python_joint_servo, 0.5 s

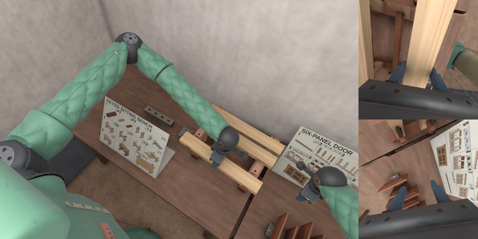R joints 98 60 -115 106 -97 66 137, 763 -389 282, 14 1 -99, 99 1 14, 63. L joints 91 22 -109 111 84 -72 5, 635 -59 260, 0 0 -100, -99 -11 0, 58. Torso joints 877. Base. Camera 234 -222 1193, 38 40 -83, 71 -70 -1
right.servo_j([1.704, 1.053, -2.005, 1.846, -1.701, 1.145, 2.387])
right.gripper.move(0.063)
left.servo_j([1.592, 0.392, -1.903, 1.932, 1.470, -1.261, 0.095])
left.gripper.move(0.058)
torso.move(0.877)
base.move(0.000, 0.000, 0.000)

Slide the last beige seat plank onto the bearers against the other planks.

left.servo_j([1.585, 0.391, -1.897, 1.889, 1.478, -1.262, 0.052])
left.gripper.move(0.048)
